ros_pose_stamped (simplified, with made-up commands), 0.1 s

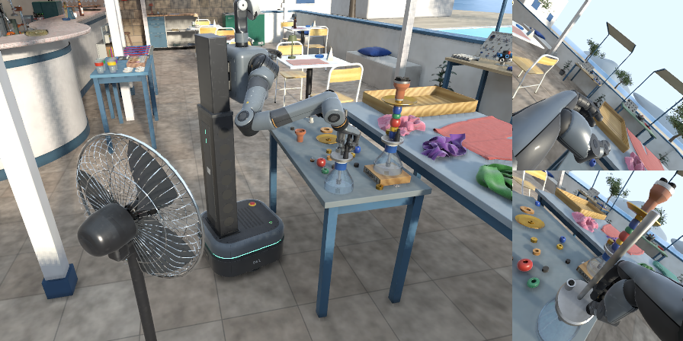R 207 -612 901, 5 9 -99, 100 2 5, 5, tips 18 37 122, 24 55 123, 6 62 124, -13 41 62. L 477 378 1110, 42 -89 -18, -90 -43 0, 36, tips 17 -20 124, 26 -73 125, 6 -73 124, -13 -40 67. Base. Camera -741 -1641 1492, 41 79 -45, 88 -47 -1
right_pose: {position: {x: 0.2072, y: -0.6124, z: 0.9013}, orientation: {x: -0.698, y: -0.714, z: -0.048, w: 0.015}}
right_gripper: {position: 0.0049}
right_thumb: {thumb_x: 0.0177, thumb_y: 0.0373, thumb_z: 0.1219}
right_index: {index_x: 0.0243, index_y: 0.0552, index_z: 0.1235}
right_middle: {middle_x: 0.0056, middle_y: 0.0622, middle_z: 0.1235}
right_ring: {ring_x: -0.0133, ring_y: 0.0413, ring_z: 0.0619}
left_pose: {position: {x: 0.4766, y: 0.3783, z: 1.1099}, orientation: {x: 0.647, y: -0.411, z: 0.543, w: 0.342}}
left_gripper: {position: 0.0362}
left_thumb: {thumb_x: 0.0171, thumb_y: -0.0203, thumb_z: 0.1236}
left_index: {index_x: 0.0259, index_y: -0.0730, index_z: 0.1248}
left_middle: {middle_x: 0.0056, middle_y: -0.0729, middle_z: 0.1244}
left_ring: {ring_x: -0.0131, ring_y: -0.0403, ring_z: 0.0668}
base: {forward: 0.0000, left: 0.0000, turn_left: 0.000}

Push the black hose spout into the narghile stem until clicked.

right_pose: {position: {x: 0.2034, y: -0.6117, z: 0.8771}, orientation: {x: -0.698, y: -0.714, z: -0.052, w: 0.031}}
right_gripper: {position: 0.0000}
right_thumb: {thumb_x: 0.0170, thumb_y: 0.0393, thumb_z: 0.1216}
right_index: {index_x: 0.0247, index_y: 0.0560, index_z: 0.1241}
right_middle: {middle_x: 0.0056, middle_y: 0.0562, middle_z: 0.1230}
right_ring: {ring_x: -0.0133, ring_y: 0.0403, ring_z: 0.0629}
left_pose: {position: {x: 0.4774, y: 0.3746, z: 1.1111}, orientation: {x: 0.648, y: -0.412, z: 0.542, w: 0.341}}
left_gripper: {position: 0.0361}
left_thumb: {thumb_x: 0.0169, thumb_y: -0.0199, thumb_z: 0.1236}
left_index: {index_x: 0.0259, index_y: -0.0725, index_z: 0.1247}
left_middle: {middle_x: 0.0056, middle_y: -0.0730, middle_z: 0.1244}
left_ring: {ring_x: -0.0132, ring_y: -0.0403, ring_z: 0.0665}
